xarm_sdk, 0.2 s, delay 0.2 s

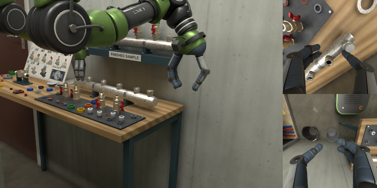R 379 -335 195, 0 0 -100, -8 100 0, 37, tips 0 -28 146, 12 27 147, -12 27 147. L 551 335 87, 1 0 -100, 78 62 1, 57, tips 0 41 146, 12 -33 146, -12 -33 147. Base. Camera -297 -688 375, 76 58 -28, 61 -79 3
right.set_servo_cartesian([379.3, -334.8, 194.8, 179.8, -0.3, -175.2])
right.set_gripper_position(250)
right.move_thumb(0.0, -27.6, 145.6)
right.move_index(11.5, 26.6, 146.6)
right.move_middle(-11.5, 26.6, 146.6)
left.set_servo_cartesian([551.3, 334.6, 87.5, 179.7, 0.5, 128.5])
left.set_gripper_position(381)
left.move_thumb(0.0, 40.8, 146.3)
left.move_index(11.5, -32.8, 146.4)
left.move_middle(-11.5, -33.0, 146.6)
base.move(0.0, 0.0, 0.0)

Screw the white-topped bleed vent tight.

right.set_servo_cartesian([377.2, -334.9, 195.6, 179.8, -0.2, -175.2])
right.move_thumb(0.0, -27.9, 145.6)
right.move_index(11.5, 26.2, 147.0)
right.move_middle(-11.5, 26.2, 147.0)
left.set_servo_cartesian([536.9, 366.7, 86.4, 179.9, -0.2, 129.1])
left.set_gripper_position(310)
left.move_thumb(0.0, 29.3, 145.2)
left.move_index(11.5, -32.5, 146.3)
left.move_middle(-11.5, -33.4, 146.6)
base.move(-0.5, 0.0, 0.2)
